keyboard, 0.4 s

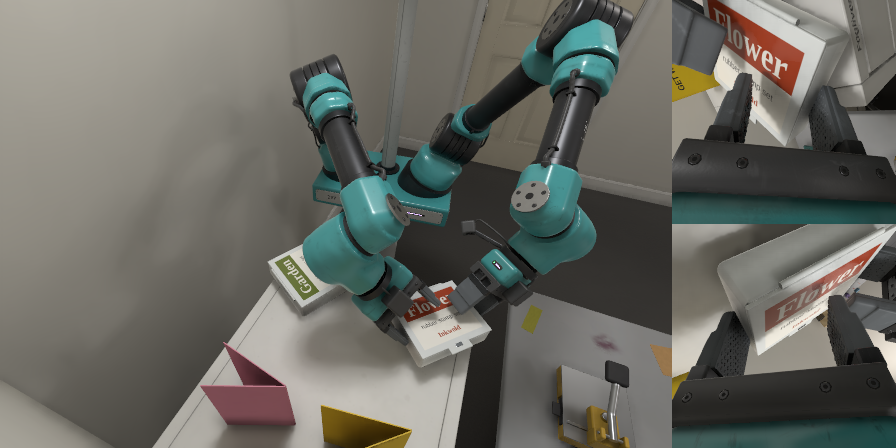R 130 502 305, 68 72 -14, 66 -50 56, 72. L 228 508 330, -65 71 -26, 66 70 27, 53. Camera 1550, 0 69 73, 100 0 0

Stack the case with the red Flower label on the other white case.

R> a1 r5 x3 L> r5 x2
